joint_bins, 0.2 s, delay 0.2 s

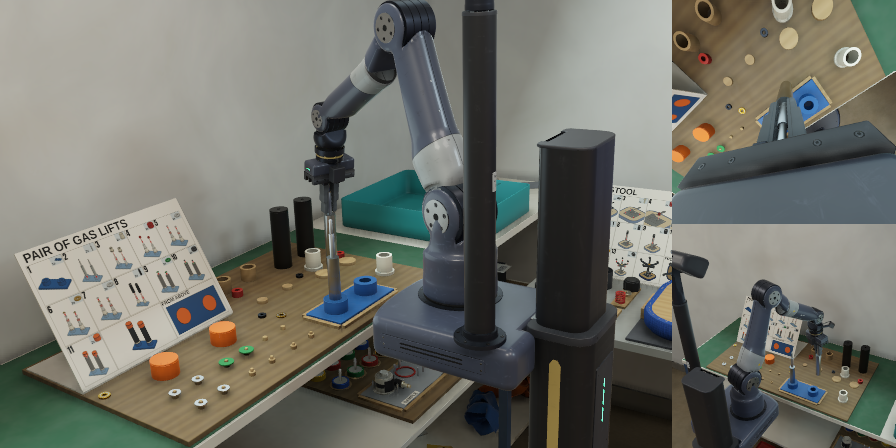R joints 18 28 94 -1 49 4, 484 -139 1051, 13 -6 -99, -37 -93 0, 12. Torso joints 586. Base. Camera -616 1249 1589, 58 -75 -31, -80 -60 -6

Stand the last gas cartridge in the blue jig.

135 119 141 128 124 128 0 128 128 128 128
